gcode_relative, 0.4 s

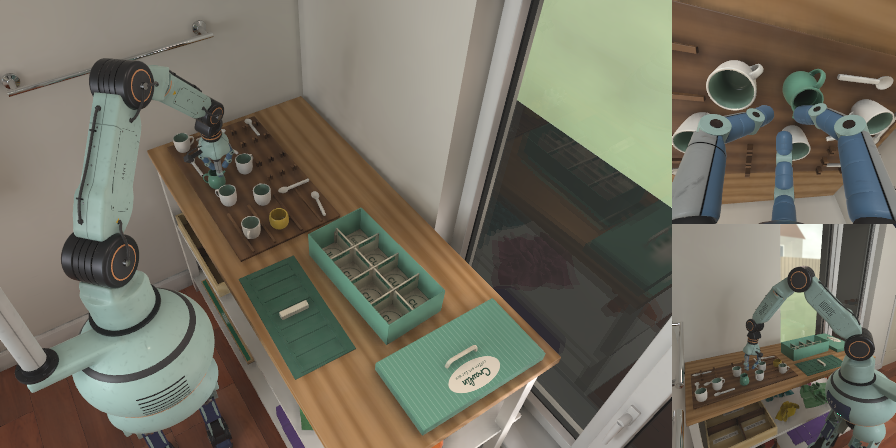R 356 -405 110, 17 -6 -98, 94 -30 18, 24, tips 0 -20 147, 17 10 146, -17 10 146. Base. Camera -956 -32 1274, 58 -35 -73, -52 -85 0

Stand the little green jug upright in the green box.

G91 G1 X24.3 Y7.1 Z-6.2 A-0.2 B-0.2 C-1.1 S23.9
